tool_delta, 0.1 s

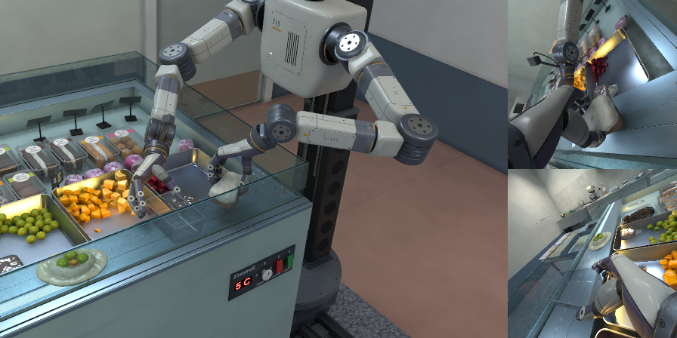R -152 830 1161, 55 47 -69, -78 0 -63, 88, tips 15 -3 125, 20 100 126, 4 98 125, -12 96 122, -28 95 107. L 6 805 1226, -15 96 -25, 85 0 -53, 46, tips 16 -14 125, 21 -76 125, 4 -74 125, -13 -71 122, -28 -71 109. Camera 938, 5 52 85, 100 -9 0

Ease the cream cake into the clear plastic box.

R500500501500500500497t500503500i500498501m500500500r500500500l500501500 L486499468500500496486t499497500i500502500m500501500r500502500l500500500
